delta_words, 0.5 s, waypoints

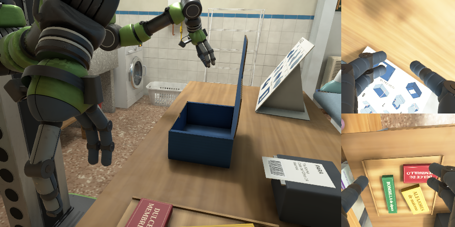R -115 200 275, 7 100 -4, 23 3 97, 88, tips 0 -54 146, 12 52 147, -12 51 146. L 161 181 1037, 44 89 -14, -18 24 95, 34, tips 0 26 146, 12 -25 147, -12 -25 146. Base. Camera 1206, 1 37 93, 100 -3 0

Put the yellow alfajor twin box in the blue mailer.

R right 148 down 52 away 1 tipaway 2 ccw 16 tipleft 4 close 10t500504500i500496500m500497500 L right 0 open 1t500500500i500500500m500500500 B500500500
